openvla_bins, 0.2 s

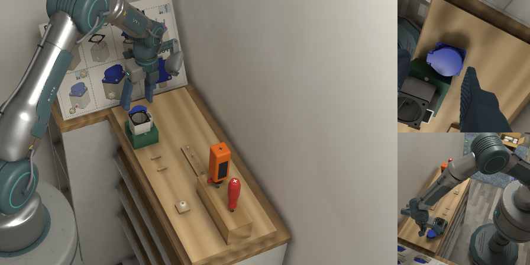R -154 -103 1970, -4 68 73, 84 -38 40, 65. Base. Camera 1503, 4 -67 -74

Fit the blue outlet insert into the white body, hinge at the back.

127 140 141 129 128 128 185 128 128 128
